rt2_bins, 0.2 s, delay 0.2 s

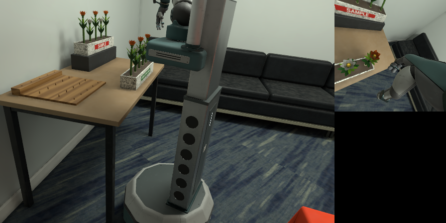R 428 -540 1117, -25 16 -95, 66 -70 -29, 70, tips 15 4 124, 24 89 126, 7 90 125. Base. Camera -341 1052 1281, 34 -84 -43, -90 -42 11

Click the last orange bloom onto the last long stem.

0 126 128 128 128 128 128 69 128 128 128 128 128 128 128 128 128 128 128 128
